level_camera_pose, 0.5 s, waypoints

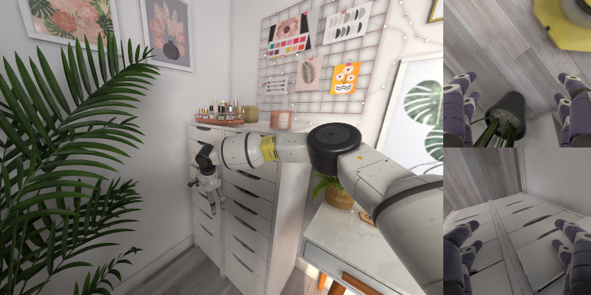R -76 524 804, -2 90 43, -53 -38 76, 191, tips 29 -108 234, 29 108 235, -29 108 235, -29 -108 235. L -363 928 83, -4 97 26, 6 26 -96, 202, tips 29 117 235, 29 -116 235, -29 -116 235, -29 116 235. Camera 1264, 0 26 96, 100 0 0
R481631451498590543447462576191t500500500i500500500m500500500r500500500 L409732271496597526506526404202t500500500i500500500m500500500r500500500

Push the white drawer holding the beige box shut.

R484631454499590544448462576191i500499500m500498501
